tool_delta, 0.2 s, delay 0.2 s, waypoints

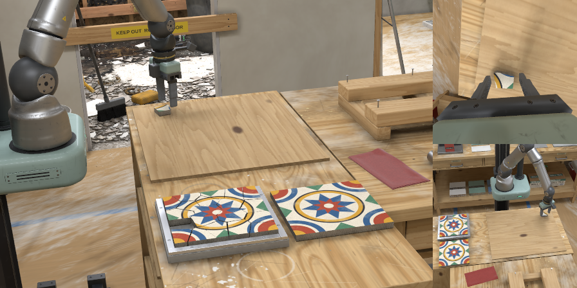R -178 674 2002, 0 100 0, 52 0 -85, 62. Base. Camera 723, -2 38 92, 100 5 0

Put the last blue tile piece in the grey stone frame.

R500499515500500499500 B500499500
